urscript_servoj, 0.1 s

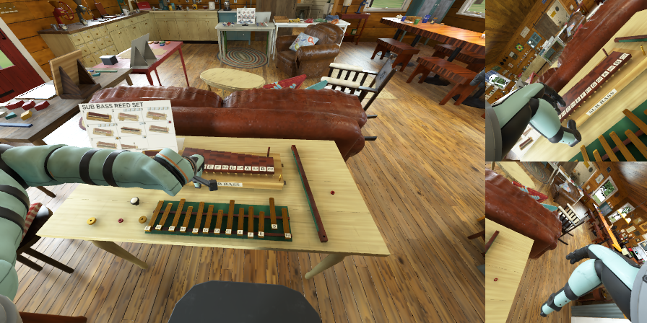R joints 102 100 -70 99 -129 107 -165, 453 -449 1307, 0 1 -100, 89 -46 0, 81, tips 13 -10 103, 18 89 104, 3 90 105. L joints 71 62 -71 137 72 -109 129, 418 148 1043, 12 1 -99, -99 -5 -12, 18, tips 13 -18 90, 14 -60 91, 5 -37 62. Torso joints 319. Base. Camera 103 3 1450, 69 4 -73, 6 -100 0
servoj([1.7887, 1.7438, -1.2220, 1.7274, -2.2567, 1.8728, -2.8835]) # right
rq_move(0) # right
set_thumb([0.013, -0.010, 0.103]) # right
set_index([0.018, 0.089, 0.104]) # right
set_middle([0.003, 0.090, 0.105]) # right
servoj([1.2317, 1.0790, -1.2335, 2.3979, 1.2611, -1.8997, 2.2572]) # left
rq_move(197) # left
set_thumb([0.013, -0.018, 0.090]) # left
set_index([0.014, -0.060, 0.091]) # left
set_middle([0.005, -0.037, 0.062]) # left
set_torso([0.319])
set_base([0.000, 0.000, 0.0000])

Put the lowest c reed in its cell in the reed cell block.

servoj([1.7874, 1.7512, -1.2241, 1.7243, -2.2684, 1.8781, -2.8832]) # right
servoj([1.1635, 0.9389, -1.3406, 2.4169, 1.1532, -2.0588, 2.4484]) # left
rq_move(198) # left
set_index([0.014, -0.058, 0.091]) # left
set_middle([0.005, -0.037, 0.063]) # left
